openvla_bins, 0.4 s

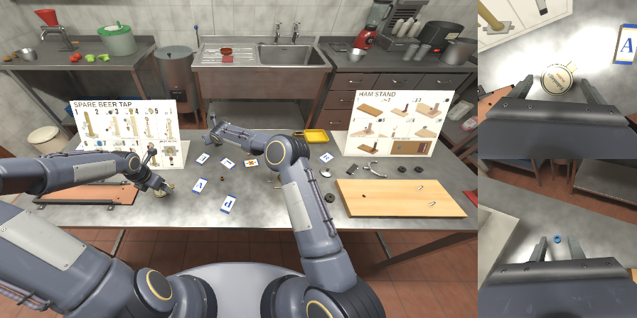R -136 -98 914, -31 2 95, 89 -34 30, 41. L -320 115 736, 10 47 88, 91 31 -27, 96. Base. Head 0 49. Camera 658, 0 -66 -75

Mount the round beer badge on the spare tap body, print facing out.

125 128 137 128 128 128 96 129 133 137 128 128 128 223 128 128 128 128 128
